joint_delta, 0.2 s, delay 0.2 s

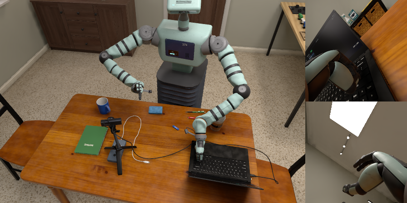R joints 59 58 -85 117 74 89 -76, 500 -100 332, 90 44 1, -1 1 100, 48, tips 12 9 104, 18 69 105, 3 70 106. L joints 54 49 -75 83 26 -68 118, 594 274 26, 25 8 -97, -91 -32 -26, 0, tips 18 -37 68, 14 -40 105, 6 -37 63. Torso joints 265. Base. Camera 1311 330 1151, -66 -29 -69, -37 93 -4

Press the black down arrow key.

R500500500501500500500501t500500500i500500500m500500500 L503506504510508493496500t501500501i500499500m500500500 B500500500
